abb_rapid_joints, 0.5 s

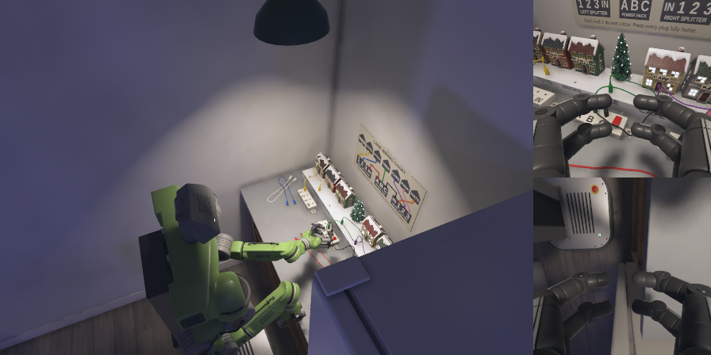R joints -11 -65 77 100 58 -146 70, 292 -158 48, 0 0 -100, 100 0 0, 20, tips 19 -18 131, 18 18 131, -18 19 131, -18 -19 131. L joints -29 -43 93 50 104 67 -45, 601 108 173, 88 32 -34, 34 -94 0, 21, tips 18 19 131, 18 -19 130, -18 -19 131, -18 18 131. Torso joints 682. Base. Camera 79 -715 1532, 20 67 -71, 93 -35 -7
T_ROB_R: MoveAbsJ [-11.0,-64.9,76.9,99.9,58.2,-145.8,69.5], vmax, fine, tool0;
T_ROB_R: g_MoveTo 20.3;
T_ROB_R: Set_thumb [18.8,-18.2,130.8];
T_ROB_R: Set_index [18.4,18.2,130.8];
T_ROB_R: Set_middle [-18.4,18.6,130.9];
T_ROB_R: Set_ring [-18.4,-18.9,130.6];
T_ROB_L: MoveAbsJ [-29.4,-43.4,92.7,50.3,103.6,66.5,-44.7], vmax, fine, tool0;
T_ROB_L: g_MoveTo 21.5;
T_ROB_L: Set_thumb [18.5,18.9,130.6];
T_ROB_L: Set_index [18.4,-18.6,130.3];
T_ROB_L: Set_middle [-18.4,-18.8,130.5];
T_ROB_L: Set_ring [-18.4,18.4,130.8];
Set_torso [682.3];
Set_base [0.0,0.0,0.0];

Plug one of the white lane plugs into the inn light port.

T_ROB_R: MoveAbsJ [-11.7,-65.0,77.1,99.7,58.1,-145.8,70.1], vmax, fine, tool0;
T_ROB_R: Set_index [18.4,18.1,130.9];
T_ROB_R: Set_middle [-18.4,19.2,131.0];
T_ROB_R: Set_ring [-18.4,-18.7,130.5];
T_ROB_L: MoveAbsJ [-29.2,-43.6,92.7,50.4,103.7,66.4,-44.9], vmax, fine, tool0;
T_ROB_L: g_MoveTo 21.8;
T_ROB_L: Set_thumb [18.3,19.4,130.5];
T_ROB_L: Set_index [18.4,-18.5,130.2];
T_ROB_L: Set_middle [-18.4,-19.0,130.9];
T_ROB_L: Set_ring [-18.4,19.1,130.2];
Set_base [0.0,72.7,0.0];
